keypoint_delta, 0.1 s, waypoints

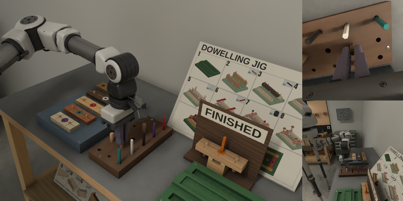R -56 538 632, -1 100 0, -63 0 -78, 8. Base. Camera 571, 3 54 84, 100 -5 0

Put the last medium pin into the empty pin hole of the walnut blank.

R501499501493501492503500505 B500500500
